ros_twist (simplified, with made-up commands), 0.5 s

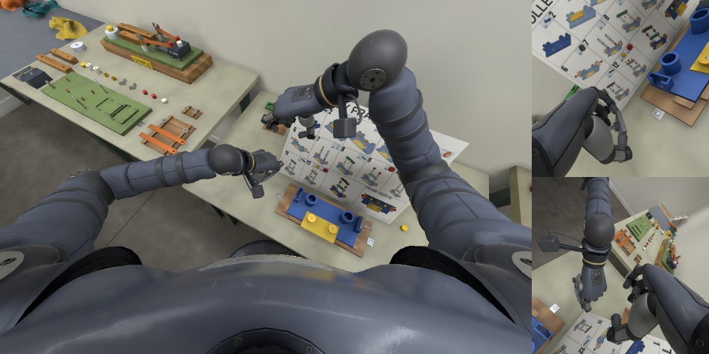R 409 -54 262, 10 -2 -99, 28 96 1, 30, tips 16 15 107, 16 78 108, 6 43 74, -10 40 66, -22 39 59. L 391 -7 64, 1 -3 -100, -59 81 -3, 22, tips 15 -21 106, 17 -72 108, 6 -45 64, -10 -43 56, -22 -41 51. Base. Head 0 63. Camera 113 0 613, 45 0 -89, 0 -100 0

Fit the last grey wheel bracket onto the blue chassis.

right_twist: {linear: {x: 0.000, y: 0.000, z: 0.000}, angular: {x: 0.00, y: 0.00, z: 0.00}}
right_gripper: {position: 0.030}
right_thumb: {thumb_x: 0.000, thumb_y: 0.000, thumb_z: 0.000}
right_index: {index_x: 0.000, index_y: 0.000, index_z: 0.000}
right_middle: {middle_x: 0.000, middle_y: 0.000, middle_z: 0.000}
right_ring: {ring_x: 0.000, ring_y: 0.000, ring_z: 0.000}
right_little: {little_x: 0.000, little_y: 0.000, little_z: 0.000}
left_twist: {linear: {x: -0.044, y: -0.054, z: 0.021}, angular: {x: -0.30, y: 0.48, z: 0.40}}
left_gripper: {position: 0.007}
left_thumb: {thumb_x: 0.000, thumb_y: 0.000, thumb_z: 0.000}
left_index: {index_x: 0.000, index_y: 0.000, index_z: 0.000}
left_middle: {middle_x: 0.000, middle_y: 0.000, middle_z: 0.000}
left_ring: {ring_x: 0.000, ring_y: 0.000, ring_z: 0.000}
left_little: {little_x: 0.000, little_y: 0.000, little_z: 0.000}
cmd_vel: {linear: {x: 0.000, y: 0.000}, angular: {z: 0.000}}
head: {pan: 0.00, tilt: 0.00}
